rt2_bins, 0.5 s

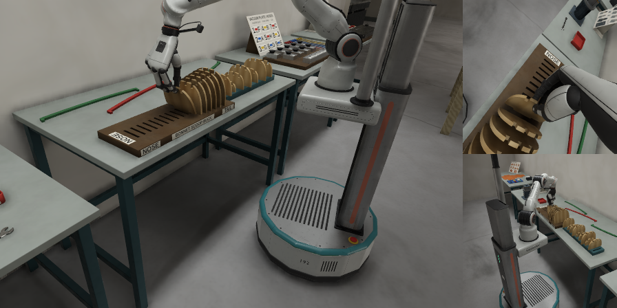R 645 386 955, -4 -38 -92, 23 89 -38, 3, tips 21 54 176, 33 78 178, 9 78 177, -15 61 79, -31 60 72. Base. Camera 26 1444 1381, 28 -81 -51, -93 -36 6

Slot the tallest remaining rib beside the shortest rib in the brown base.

0 124 122 129 154 122 128 254 128 128 128 128 128 128 128 128 128 128 128 128 128 128 128 128 128 128
